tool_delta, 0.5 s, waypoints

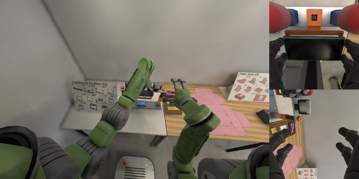R 222 417 336, 6 50 86, 0 -87 50, 100, tips 19 -58 146, 18 58 147, -18 57 147, -18 -58 147. L 64 575 443, 0 100 2, 100 0 -8, 119, tips 18 67 147, 18 -67 147, -18 -67 147, -18 67 147. Base. Camera 1668, 0 77 64, 100 0 0

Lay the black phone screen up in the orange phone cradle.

R500500500500500500501t500500500i500500500m500500500r500500500 L502500512500500499485t500476503i500540503m500539503r500459502 B500500500
